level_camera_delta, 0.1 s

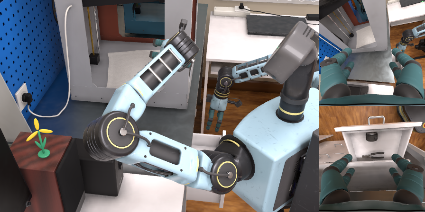R 225 1010 1274, -14 99 3, -19 0 -98, 86, tips 19 -51 131, 19 51 131, -19 51 131, -19 -51 131. L 31 561 1031, -10 54 84, 96 28 -7, 87, tips 19 51 131, 19 -52 131, -19 -52 131, -19 52 131. Camera 1773, 0 59 81, 100 1 0

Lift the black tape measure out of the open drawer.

R500528500500500500501t500500499i500500500m500500500r500500500 L500528500500500500501t500500500i500500500m500500500r500500500
